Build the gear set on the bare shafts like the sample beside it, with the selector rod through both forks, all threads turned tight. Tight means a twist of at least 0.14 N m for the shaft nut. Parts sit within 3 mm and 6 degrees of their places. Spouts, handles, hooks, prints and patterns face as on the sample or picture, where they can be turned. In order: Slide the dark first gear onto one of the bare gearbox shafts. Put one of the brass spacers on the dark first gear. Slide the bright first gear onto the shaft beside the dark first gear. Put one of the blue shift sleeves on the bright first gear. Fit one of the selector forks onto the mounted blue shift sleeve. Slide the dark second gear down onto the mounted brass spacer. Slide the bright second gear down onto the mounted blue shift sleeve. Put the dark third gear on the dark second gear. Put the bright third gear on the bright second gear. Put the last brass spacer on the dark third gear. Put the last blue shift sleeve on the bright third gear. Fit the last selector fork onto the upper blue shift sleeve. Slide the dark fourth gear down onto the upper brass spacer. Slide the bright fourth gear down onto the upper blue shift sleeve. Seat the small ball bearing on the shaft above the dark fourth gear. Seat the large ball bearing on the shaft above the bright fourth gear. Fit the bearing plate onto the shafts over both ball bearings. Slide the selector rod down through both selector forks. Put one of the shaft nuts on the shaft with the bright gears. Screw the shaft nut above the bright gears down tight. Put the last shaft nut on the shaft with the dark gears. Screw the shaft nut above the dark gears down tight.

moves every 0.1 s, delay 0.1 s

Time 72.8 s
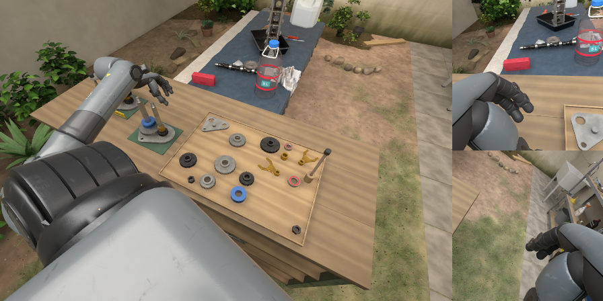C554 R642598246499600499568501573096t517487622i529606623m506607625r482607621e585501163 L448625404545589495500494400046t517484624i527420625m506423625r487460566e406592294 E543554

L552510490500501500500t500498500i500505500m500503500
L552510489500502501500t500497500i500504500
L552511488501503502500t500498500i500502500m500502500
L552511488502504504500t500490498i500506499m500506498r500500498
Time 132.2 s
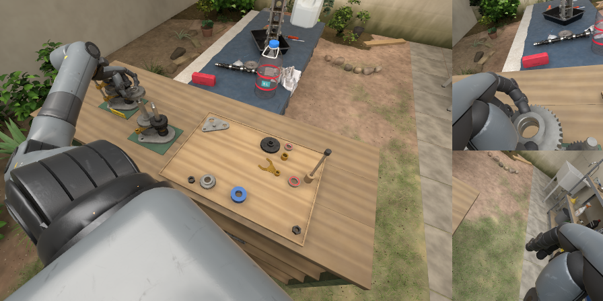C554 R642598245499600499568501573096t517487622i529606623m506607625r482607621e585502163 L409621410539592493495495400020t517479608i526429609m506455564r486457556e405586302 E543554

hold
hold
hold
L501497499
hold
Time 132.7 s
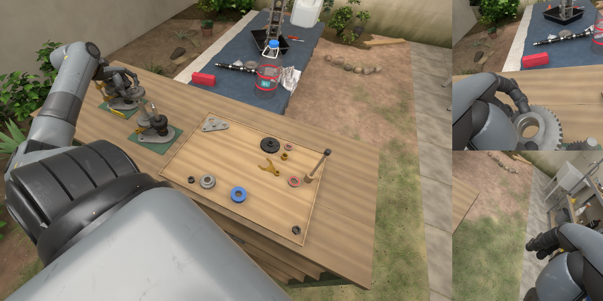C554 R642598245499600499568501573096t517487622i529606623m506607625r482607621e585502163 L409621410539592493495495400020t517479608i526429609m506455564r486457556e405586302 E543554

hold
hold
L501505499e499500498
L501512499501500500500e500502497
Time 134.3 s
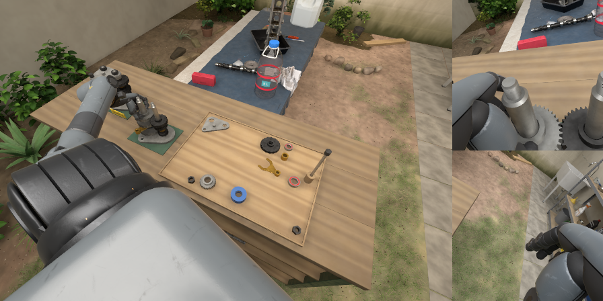C554 R642598245499600499568501573096t517487622i529606623m506607625r482607621e585502163 L410650410538592494495495400019t517478608i526429609m506455564r486457556e412594303 E543554

hold
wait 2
L501502499t504480493i498520490
Lt501493498i499508497
L501501498t500501500i500499500
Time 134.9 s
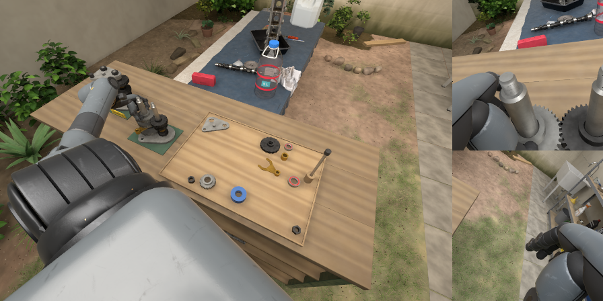C554 R642598246499600500568501573096t517487622i529606623m506607625r482607621e585502163 L410651411538592494495496400020t517479608i526429609m506455564r486457556e413594304 E543554

hold
L500500499t500502500i500498500
Lt500503500i500498500
L501499499t501506501i501494500m500500502r500501502
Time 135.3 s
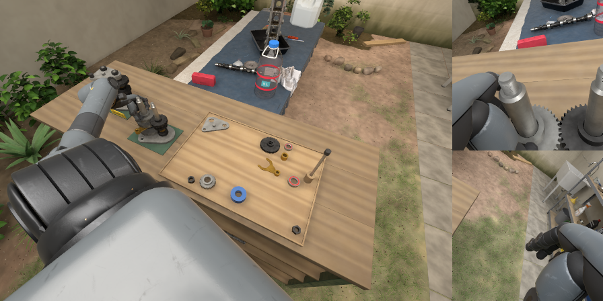C554 R642598246499600500568501573096t517487622i529606623m506607625r482607621e585502163 L410651410538592494495495400022t516480608i526427610m506455564r486457556e412594304 E543554

L500497500t501506501i501493500m500501506r500501505
L497490500t501503501i501496500m500500506r500501505
L495481500t500501500m500500506r500501505
L493471500i500501500m500500505r500501505
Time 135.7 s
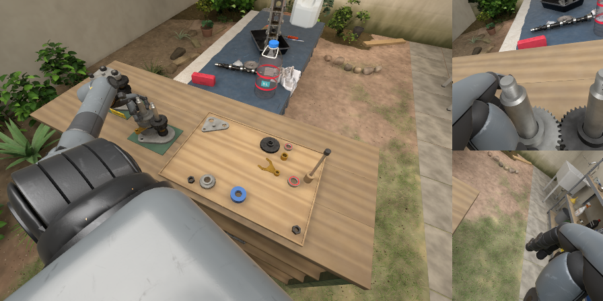C554 R642598246499600499568501573096t517487622i529606623m506607625r482607621e585502163 L409648410538592494495496400031t517486609i527420610m506456569r487458561e411593303 E543554

L493463500m500500504r500501504
L492461500m500500503r500501503
L493464501
L494472501
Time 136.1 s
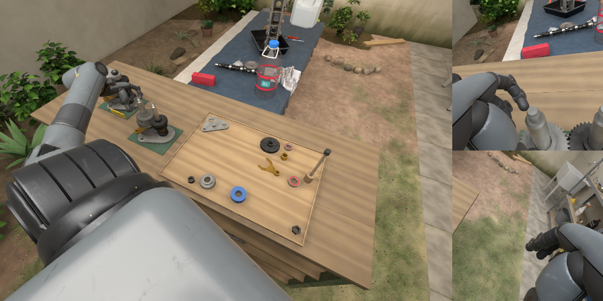C554 R642598246499600500568501573096t517487622i529606623m506607625r482607621e585502163 L406634410538592494495496400031t517486609i527421610m506456574r487459566e408589302 E543554

L496480500
L498490500
hold
hold
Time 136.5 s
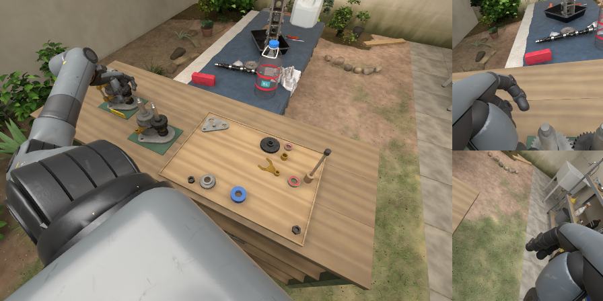C554 R642598246499600500568501573096t517487622i529606623m506607625r482607621e585502163 L404625410538592494495495400031t517486609i527421610m506456575r487460566e406586303 E543554

hold
hold
hold
L500501500
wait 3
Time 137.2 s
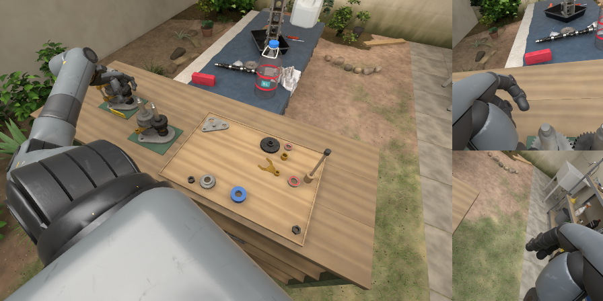C554 R642598246499600500568501573096t517487622i529606623m506607625r482607621e585502163 L404626410538592494495495400031t517486609i527421610m506456575r487460566e406586303 E543554

Lt500500501i500499502
Lt500504507i500494509
Lt500513513i501484514
Lt500523512i502479511
Lt500521506i501484505
Lt500513501i501490500
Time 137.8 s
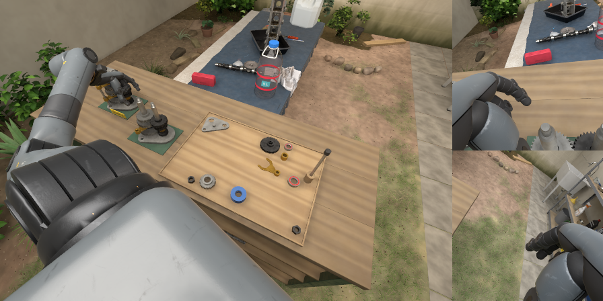C554 R642598246499600500568501573096t517487622i529606623m506607625r482607621e585502163 L404626410538592494495495400058t517503623i528401624m506456575r487460566e406586303 E543554

Lt500506499
hold
hold
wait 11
L510496497t500493502i499505502
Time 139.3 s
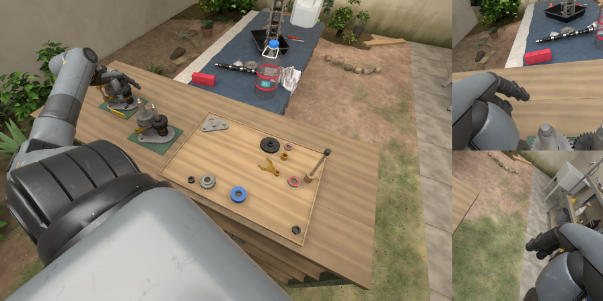C554 R642598246499600500568501573096t517487622i529606623m506607625r482607621e585502163 L404626410538592494495495400071t517513622i529395624m506456575r487460566e406586303 E543554

L522492494t500486502i499512502
L535494491500500499500t500483501i498516501e496506484
L545496488t500487500
L550499487t500490500i499508499
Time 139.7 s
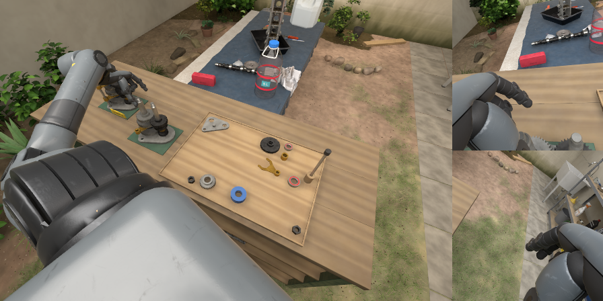C554 R642598246499600499568501573096t517487622i529606623m506607625r482607621e585502163 L416623407538592494495495400048t517498624i528409625m506456575r487460566e405588298 E543554

L552500487t500488500i499510500
L552502487499500499500i499512500
L551503487t500495500i499506500
L551503487i500505500
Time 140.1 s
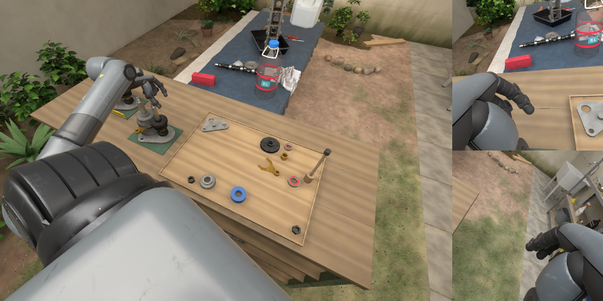C554 R642598246499600499568501573096t517487622i529606623m506607625r482607621e585502163 L442624401539592493495495400029t517485624i526422625m506456575r487460566e406594291 E543554

L551503487500499498500t500499500i500503500
L551504487
L551504487t500501500
L552505487t500493499i499508499m500500499r500500499
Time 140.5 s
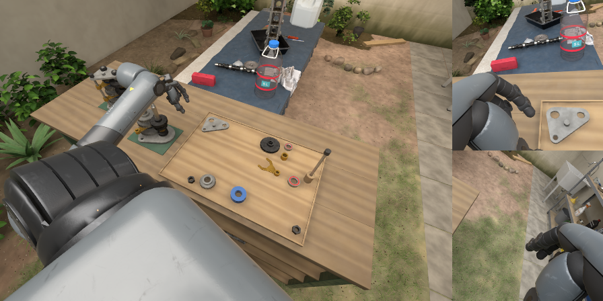C554 R642598246499600499568501573096t517487622i529606623m506607625r482607621e585502163 L462625396540591494496495400027t517484624i526425625m506456575r487460566e409598290 E543554

L551505487499500499500t500498500i500501500m500500501r500500501
L551506487i500499500
L551506487m500500501r500500501
L551507486500500499500i500498500
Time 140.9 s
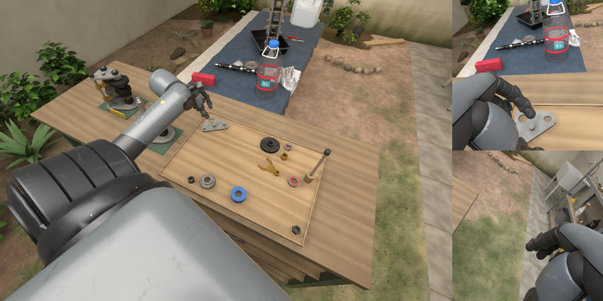C554 R642598246499600499568501573096t517487622i529606623m506607625r482607621e585502163 L484628390541591493497494400024t517482624i526426625m506456575r487460567e415603292 E543554

L550508487
L550509487499500499500e522511509
L550510487499500499500e524511510
L550511487e527512508
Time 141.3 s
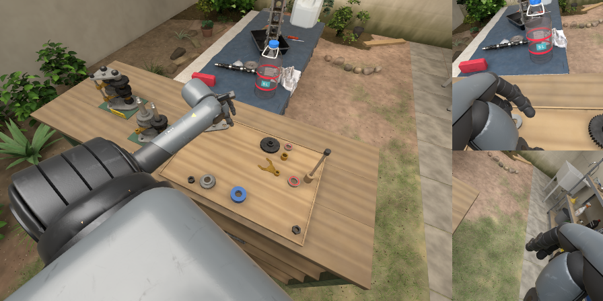C554 R642598246499600500568501573096t517487622i529606623m506607625r482607621e585502163 L507632384542590493497493400025t517482624i526425625m506456575r487460567e425609296 E543554

L550512487500500499500e529512506
L549514487e530511505
L549515487500500499500e531510504
L547517487e531509503
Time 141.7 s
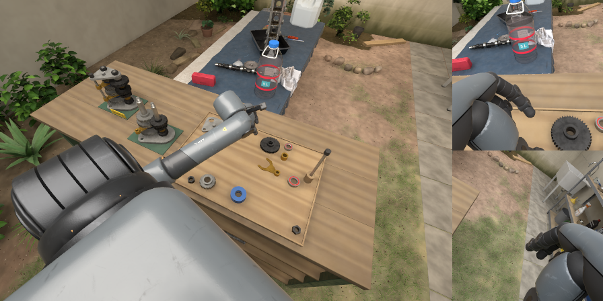C554 R642598246499600500568501573096t517487622i529606623m506607625r482607621e585502163 L529637378543590492497493400025t517482624i526425625m506456575r487460567e438614299 E543554

L547520487500499499500e532508501
L545523488
L543528488500500499500
L535533490
